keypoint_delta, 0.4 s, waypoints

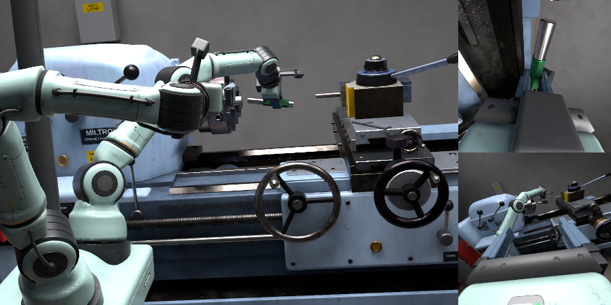R -66 201 1136, 12 7 99, 99 9 -12, 94. L 116 394 1921, 17 68 71, 19 -73 66, 21. Camera 1510, -2 27 96, 100 9 0

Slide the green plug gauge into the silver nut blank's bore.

R499500500 L495503513493513487501483515
